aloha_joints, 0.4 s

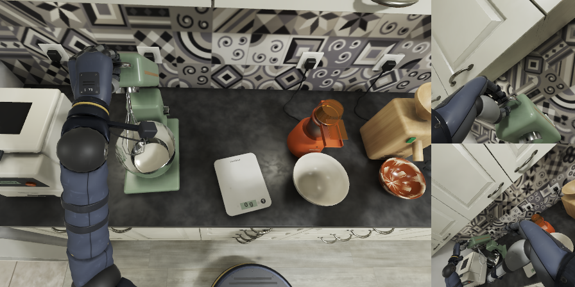R joints 110 44 -39 141 -99 89 -24, 332 -43 598, 29 93 -23, 93 -33 -15, 96, tips 15 -12 123, 21 106 124, 4 106 125, -13 107 122, -28 104 102. L joints 46 55 -1 99 43 -53 13, 645 468 493, 79 6 -61, -61 -4 -79, 7, tips 15 -33 124, 21 -56 126, 4 -55 126, -12 -57 122, -27 -59 109. Torso joints 829. Camera 258 268 895, 45 -4 -89, 0 -100 4
[0.805, 0.953, -0.014, 1.730, 0.749, -0.920, 0.229, 0.07, 0.015, -0.033, 0.124, 0.021, -0.056, 0.126, 0.004, -0.055, 0.126, -0.012, -0.057, 0.122, -0.027, -0.059, 0.109, 1.915, 0.773, -0.683, 2.453, -1.723, 1.557, -0.427, 1.00, 0.015, -0.012, 0.123, 0.021, 0.106, 0.124, 0.004, 0.106, 0.125, -0.013, 0.107, 0.122, -0.028, 0.104, 0.102, 0.829]

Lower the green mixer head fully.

[0.706, 0.979, 0.055, 1.798, 0.756, -0.916, 0.257, 0.00, 0.015, -0.041, 0.124, 0.021, -0.053, 0.125, 0.004, -0.053, 0.125, -0.013, -0.057, 0.122, -0.027, -0.053, 0.109, 1.922, 0.770, -0.682, 2.455, -1.720, 1.561, -0.421, 1.00, 0.015, -0.012, 0.123, 0.021, 0.106, 0.124, 0.004, 0.106, 0.125, -0.013, 0.107, 0.122, -0.028, 0.104, 0.102, 0.829]
